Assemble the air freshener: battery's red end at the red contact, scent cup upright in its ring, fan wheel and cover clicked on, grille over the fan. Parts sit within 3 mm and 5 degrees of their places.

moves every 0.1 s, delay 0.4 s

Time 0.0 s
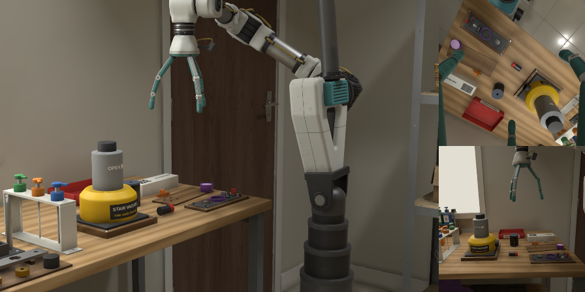C510 R476549714500600500447500415175t500404700i583548700m417548700e523490792

R501499499
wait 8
Rt500502500i498499500m502499500
Rt500509500i492495501m508495501
Rt500527505i475486506m525486506
Rt500529505i470483506m530483506
Rt500527503i470483504m530483504
Rt500518499i470482501m530482501
Rt500514498i470483498m530483498
Rt500513497i475486496m525486496
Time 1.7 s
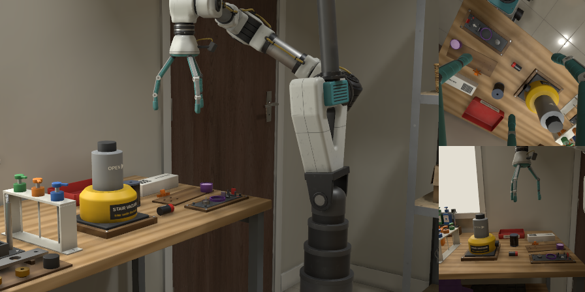C510 R476549714500600500447500415127t500429704i560535705m440535705e523490792

Rt500512496i483491495m517491495
Ri491495496m509495496
hold
hold
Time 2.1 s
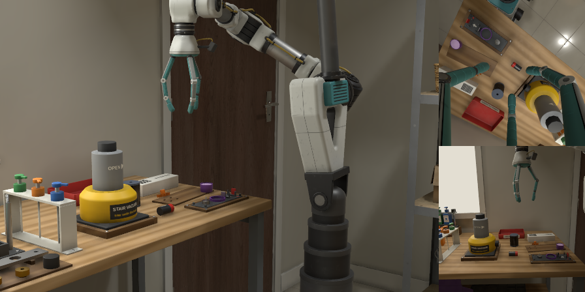C510 R476549714500600500447500415048t500454702i520512703m480512703e523490792

hold
hold
R501499497
hold
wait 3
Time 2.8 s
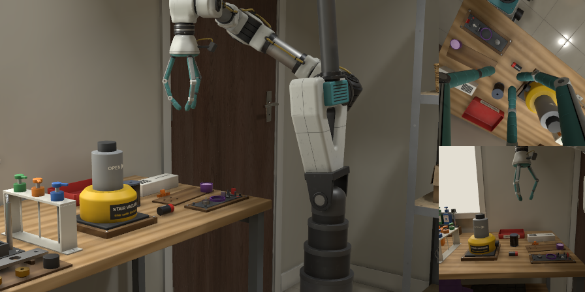C510 R476549714500600500447500415036t500460699i514508700m486508700e523490792

R497513498500510500500
R494528497500522500500
R489549496500537500500
R485562496500548500500e493508495
R483573495500555500500e491509490
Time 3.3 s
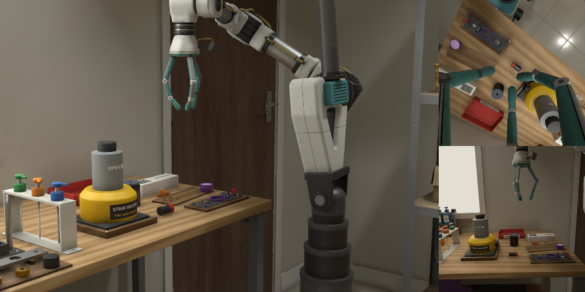C510 R476549714500600500447500415036t500460699i514508700m486508700e523490792

R483577495500559500500e489511486
R483578495500560501500e487514483
R482578495500560501500e486516479
R482575495500558501500e485518476
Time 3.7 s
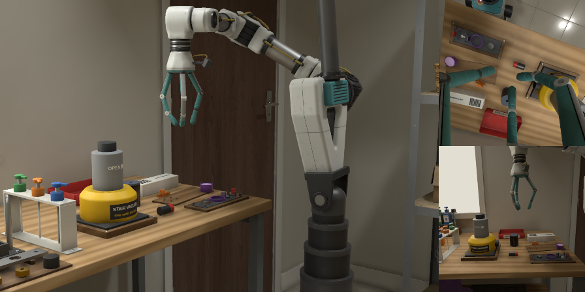C510 R472566713500600500415500448036t500460699i514508700m486508700e520493790

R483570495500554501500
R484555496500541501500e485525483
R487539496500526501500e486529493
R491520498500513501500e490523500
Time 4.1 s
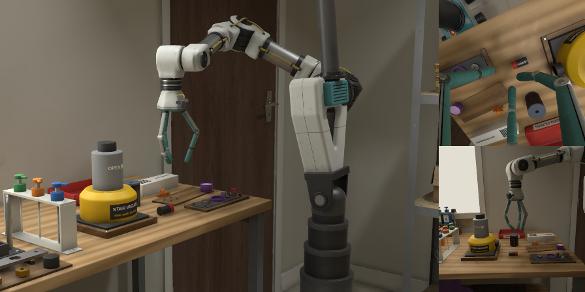C510 R466594711501600500402501518036t500460699i514508700m486508700e516498782

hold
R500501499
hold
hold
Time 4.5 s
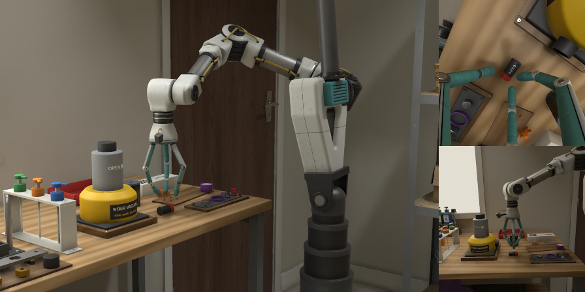C510 R460614710501600500421500562036t500460699i514508700m486508700e511507778

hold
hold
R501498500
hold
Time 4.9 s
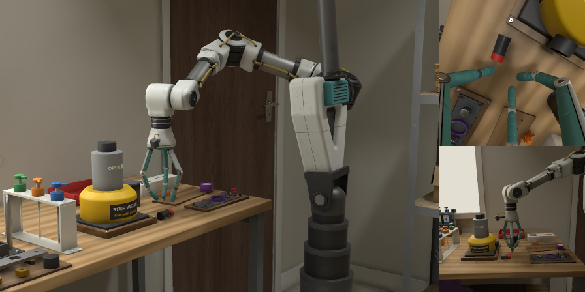C510 R460615710500600500422500562036t500460699i514508700m486508700e511508778

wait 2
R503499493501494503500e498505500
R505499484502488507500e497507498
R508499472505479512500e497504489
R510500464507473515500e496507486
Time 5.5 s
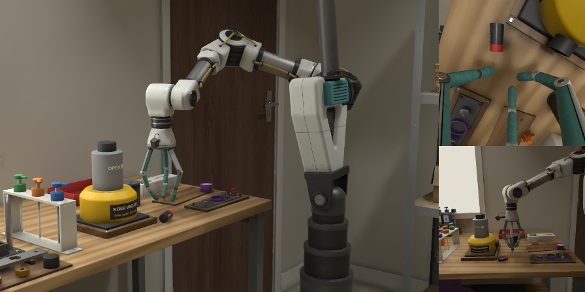C510 R460614710500600500422500562036t500460699i514508700m486508700e511507778

R511503460508472515500e494512481
R511507462507476513500e491523484
R505511474505484508500
R501514486e490537500
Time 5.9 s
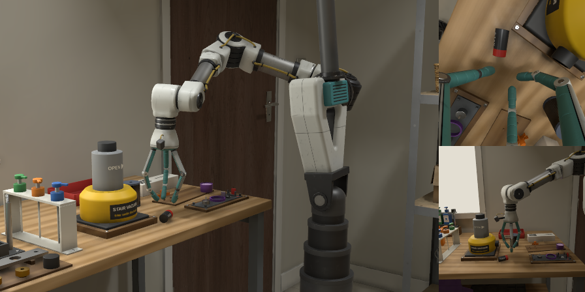C510 R461614704490599503413490548036t500460699i514508700m486508700e510509775

R498516495e492535506
R497516500e493533507
R498509501e497517504
hold
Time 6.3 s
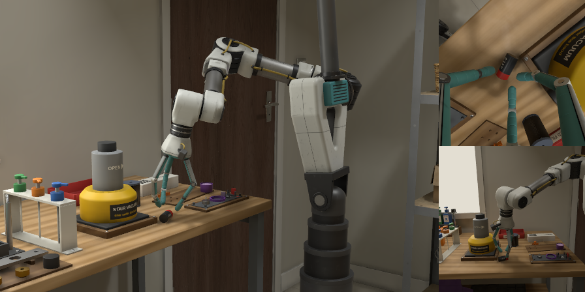C510 R462617693475597506406475522036t500460699i514508700m486508700e507517770

hold
hold
Rt500502500i497498499m503498499
Rt500505500i495497499m505497499
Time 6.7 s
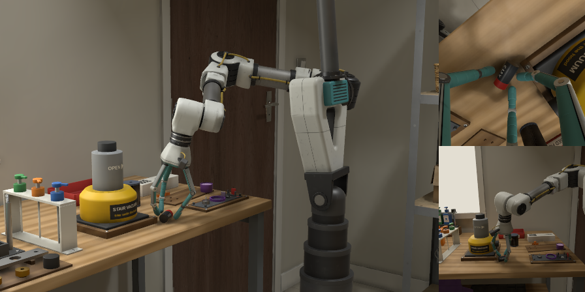C510 R461622692475597506406474522036t500460699i514508700m486508700e505525772

Ri495497500m505497500
Rt500505500i496497500m504497500
Rt500504500i496498500m504497500
Rt500504500i496497500m504497500
Rt500504500i496498500m504498500
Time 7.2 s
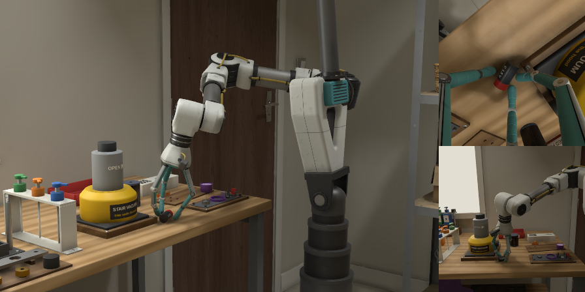C510 R461622692475597506406474522028t500463699i510506699m490506699e505525772

Rt500500501i499499500m501500500
Rt500506499i492495496m508495496
Rt500513496i485491492m515491492
R501498500t500517495i480488490m520488490
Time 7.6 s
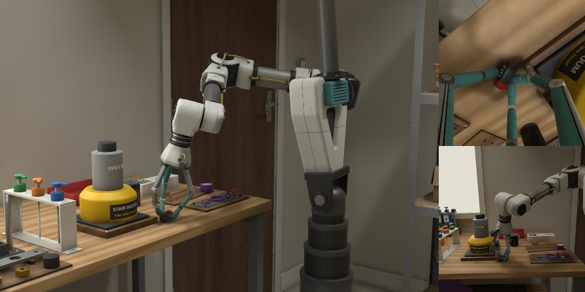C510 R461622692475597506406474522018t500468699i506504700m494504700e505525772

R502492499
R504483500t500516496m520488490
R508474506499502497500
R513469516497504494500
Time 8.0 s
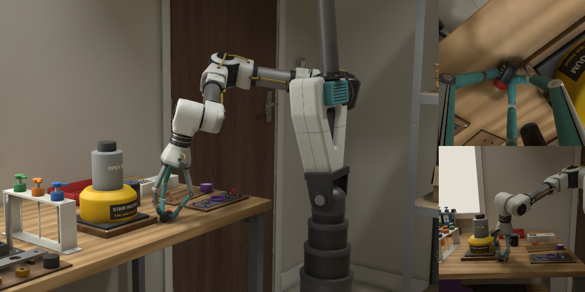C510 R461622692475597506406474522014t500470699i504503699m496503699e505525772

R524476535496507492500e509487543
R535487550496509493500
R543495561497512494500
R546498563497513494500
